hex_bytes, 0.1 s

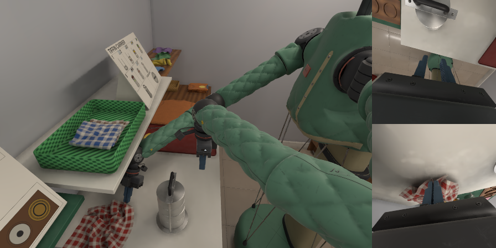R -254 790 581, -17 86 -48, 95 1 -33, 2. L 70 513 539, 1 100 0, 6 0 100, 32. Base. Camera 827, 1 54 84, 100 -2 0

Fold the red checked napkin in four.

8887EE7AA7F38367FAFFF800800800800800800B66800800800
